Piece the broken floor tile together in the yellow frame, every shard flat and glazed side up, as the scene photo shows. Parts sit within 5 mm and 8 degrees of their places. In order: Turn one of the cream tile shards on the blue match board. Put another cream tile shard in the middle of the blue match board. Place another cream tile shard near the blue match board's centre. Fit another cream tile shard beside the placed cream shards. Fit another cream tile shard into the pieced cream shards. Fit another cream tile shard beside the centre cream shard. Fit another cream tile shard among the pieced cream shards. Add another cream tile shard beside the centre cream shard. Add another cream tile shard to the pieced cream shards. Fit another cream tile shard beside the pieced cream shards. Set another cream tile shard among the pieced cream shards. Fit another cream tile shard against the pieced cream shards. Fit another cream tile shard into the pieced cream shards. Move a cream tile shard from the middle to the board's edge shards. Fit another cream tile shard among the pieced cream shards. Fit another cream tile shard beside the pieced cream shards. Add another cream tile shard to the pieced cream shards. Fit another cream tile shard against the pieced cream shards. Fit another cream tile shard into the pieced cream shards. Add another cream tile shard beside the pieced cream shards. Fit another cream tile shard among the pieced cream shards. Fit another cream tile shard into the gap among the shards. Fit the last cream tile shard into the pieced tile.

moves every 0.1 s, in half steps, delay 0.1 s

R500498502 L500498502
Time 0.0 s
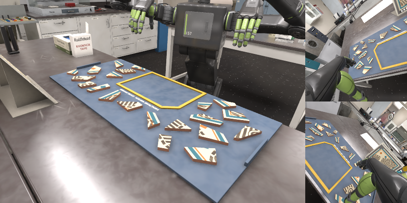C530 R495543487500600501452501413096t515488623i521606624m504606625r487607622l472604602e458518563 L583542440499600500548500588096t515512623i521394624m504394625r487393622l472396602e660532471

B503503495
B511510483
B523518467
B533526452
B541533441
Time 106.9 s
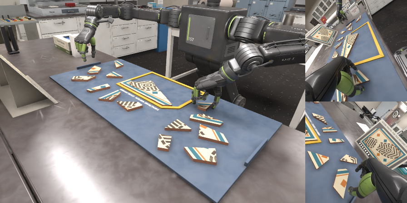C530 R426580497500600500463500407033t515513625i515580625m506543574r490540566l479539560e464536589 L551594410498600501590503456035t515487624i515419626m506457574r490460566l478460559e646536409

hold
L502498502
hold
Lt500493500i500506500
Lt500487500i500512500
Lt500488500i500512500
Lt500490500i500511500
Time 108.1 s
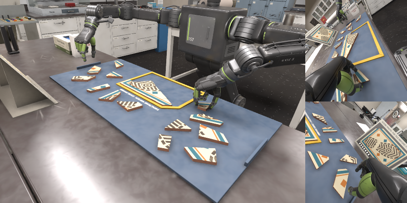C530 R426580497500600500463500407033t515513625i515580625m506543574r490540566l479539560e464536589 L551594410498600501590503456022t515479624i515429625m507457572r490460564l479460558e646536409

L502482502m500500497r500500497l500500498
L500468502m500500497r500500497l500500498
L494462508500498500500
L486464516502494502500m500500497r500499497l500499498e490484498
L470470530502488502500
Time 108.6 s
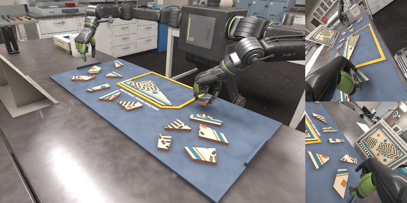C530 R426580497500600500463500407033t515513625i515579625m506543574r490540566l479539560e464536589 L550588411497600501590503457021t515479624i515428626m507457567r490460560l479460554e646536409

L454476544502482502500m500500497r500499498l500499498
L438486558502476504500
L426490567502470506500m500499498r499499498l500499498
L419492575502468508500
L415496579502468508500e402474477
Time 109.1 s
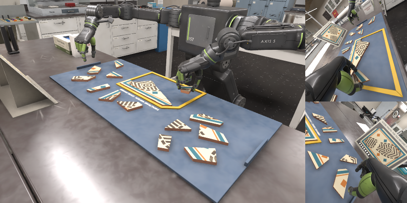C530 R426580497500600500463500407033t515513625i515580625m506543574r490540566l479539560e464536589 L534584426494600503597507478022t515478624i515428626m507456563r490459556l478459551e635529405

L411498581502466508500m500499500r500498499e384492477
L411498581502464510500e368494487
L409496581500464512500
L409498581500466510500
L413500579500466510500
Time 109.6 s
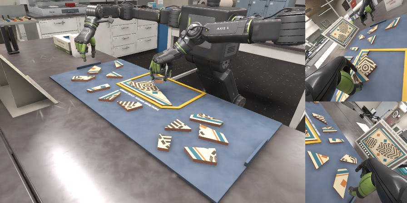C530 R426580497500600500463500407033t515513625i515580625m506543574r490540566l479539560e464536589 L509583448486599502599513509022t515478624i515428626m507455563r490457555l478458551e602524401

L419502577500468510500e354506547
L432508566500474508500e380504551
L448512550500478508500
L466518534500484506500
L482522518500492502500
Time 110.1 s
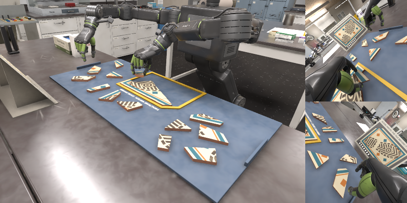C530 R426580498500600499463499407033t515513625i515580625m506543574r490540566l479539560e464536589 L489586466480598498592519533022t515478624i515428626m507455563r490457555l478458551e567526412

L494516508
L500504502498500502500
hold
hold
hold
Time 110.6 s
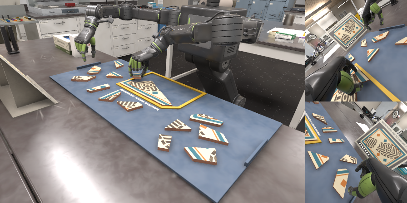C530 R426580498500600500463499407033t515513625i515580625m506543574r490540566l479539560e464536589 L487589467480598497591520535022t515478624i515428626m507455563r490457555l478458551e561529415

hold
L504498498
hold
L504498498
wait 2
L502502498502500502500
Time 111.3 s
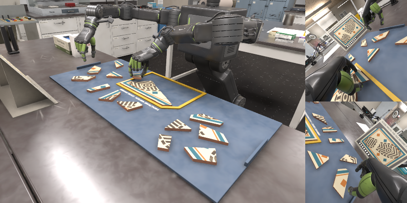C530 R426580498500600500463500407033t515513625i515580625m506543574r490540566l479539560e464536589 L487589467480598497591520535022t515478624i515428626m507455563r490457555l478458551e562529415

L502506496504500502500
L504510496
L504512498
L502512500
L502508500
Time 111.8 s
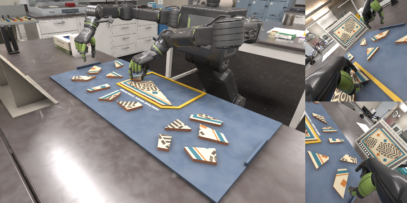C530 R426580498500600500463500407033t515513625i515580625m506543574r490540566l479539560e464536589 L487592467479598498591520536022t515478624i515428626m507455563r490457555l478458551e562532414

L500502498
L498500498500498500500
L498498498
hold
hold
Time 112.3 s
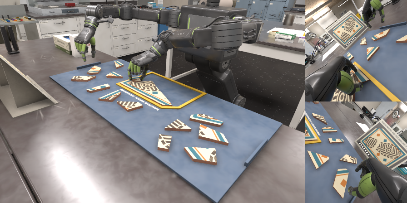C530 R426580498500600500463500407033t515513625i515580625m506543574r490540566l479539560e464536589 L486593466479598498591520536022t515478624i515428626m507455563r490457555l478458551e562533415

hold
Lt500494499i501506499
Lt501500500i500501500
Lt500502500i500498500
Lt500504500i500496500
Lt499505500i500494500m500501503r500501502l500501501
Lt499505500m500501507r500502506l501503503
Lt500504500i500498500m500502507r500501504l501502505
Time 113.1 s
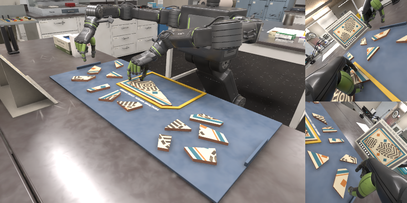C530 R426580498500600500463500407033t515513625i515580625m506543574r490540566l479539560e464536589 L486593466479598498591520536027t515482625i515425626m507455563r490457555l478458551e562533415

Lt500504500m500500506r500503504
Li500501500m500500504r500502504l500500502
Lm500500503l500500502
L500500500r500500502
L494500498r500500502l500500502
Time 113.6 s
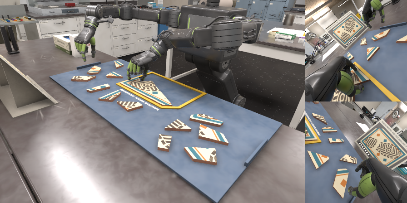C530 R426580498500600500463500407033t515513625i515580625m506543574r490540566l479539560e464536589 L486593466479598498591520536031t515485624i515422626m507457573r490461563l478461556e562533415

L494500498
Lt500499500r500499501l500500502
Lt500498500r500499501
Lt500497500l501500501
L502496500
L504486502t500497500
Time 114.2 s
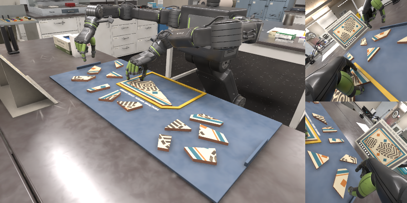C530 R426580498500600500463500407033t515513625i515580625m506543574r490540566l479539560e464536589 L485593466479598498591520536033t515487624i515422626m507457574r490460566l478461559e561533415

L506474502t500497500e504480498
L506466500t500498500e506474498
L504472500t500499500
hold
L502496500
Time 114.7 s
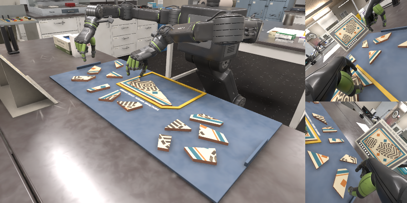C530 R426580498500600500463500407033t515513625i515580625m506543574r490540566l479539560e464536589 L485587466479598498591520536029t515484624i515422626m507457574r490460566l479461559e562528415

hold
hold
R504498500500508498500t500494500i500506500 L506486494t500507500i500493500
R506498500498516498500 L510474484500496500500
R508496500498530496500 L516472470500492500500
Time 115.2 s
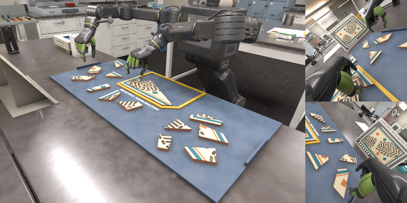C530 R426580498501600499459500409038t515511625i515583625m506543574r490540566l479539560e464536589 L486585465479598498591520537035t515487625i515418626m507457574r490460566l479461559e563528415

R512496500496544494500 L520476460500490498500
R514498500494556492500 L528480444500486498500e538484480
R514498500492564492500 L534484430500482496500e548484476
R514496500490568494500 L539486412502476496500e558494472
R516498498490568494500 L545490400502474496500e568498470
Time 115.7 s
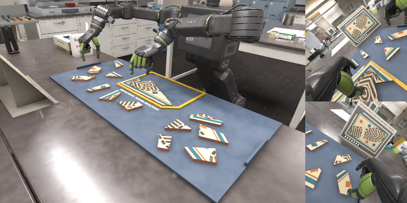C530 R429580498505600492421499439042t515508625i515585625m506543574r490540566l479539560e465535591 L492580450482598496585518549039t515490624i515416626m507457574r490460566l479461559e573524409

R516498498490568494500 L549492392502472496500e574498473
R518500500490568496500 L551496386502470494500e574502477
R516508500490560498500 L553498384502470494500e570506482
R514518500492550500500 L553496386502470494500e570506484
R510532500494536500500 L553496384502470494500e566510488
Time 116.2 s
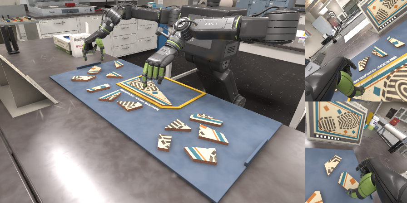C530 R432581497500598481400499496042t515508625i515585625m506543574r490540566l479539560e463534585 L506579419488599494569513571039t515490624i515416626m507457574r490460566l479461559e593524402

R506538500496522500500 L551498386502470496500e560510492
R504526500 L551498386502468496500e550506496
R504506500 L551496384502468496500e542506498
R502498502500500500500 L551496384504470496500e536504500
L551498386504470496500
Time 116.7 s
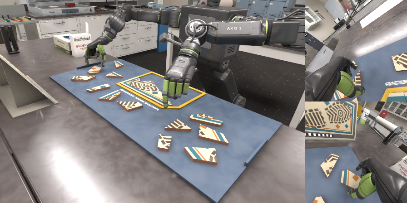C530 R433588497497598479401499510042t515508625i515585625m506543574r490540566l479539560e462537581 L520579387495600494546508588039t515490624i515416626m507457574r490460566l479461559e609526400

L549500392502470496500
L545504398502474496500
L541510410502476498500
L535514424502480498500
L526514442502484498500e490504498
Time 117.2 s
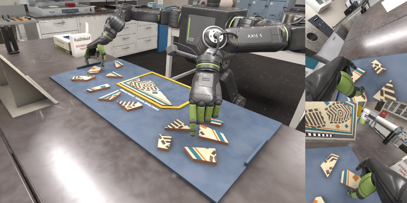C530 R433587497497598479401499510042t515508625i515585625m506543574r490540566l479539560e462537581 L533582358499600497522503597039t515490624i515416626m507457574r490460566l479461559e614529400

L520518456500488500500e488500498
L512522470500492500500
L508524484500494500500
L504514494
hold
